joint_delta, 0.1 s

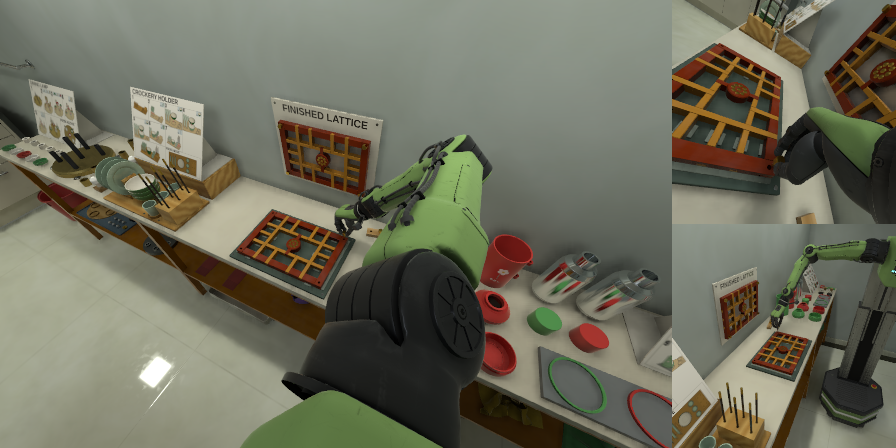R joints -53 81 78 1 96, 301 -613 77, -1 0 -100, 95 -32 0, 7, tips 15 35 124, 24 57 126, 6 55 125, -10 38 62. Torso joints 789. Base. Head -65 48. Camera 83 -72 763, 28 -61 -74, -91 -42 0

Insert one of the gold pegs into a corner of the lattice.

R500499500500500493t501511497i498493498m500495497r500500500 T485 B500500500 E501500
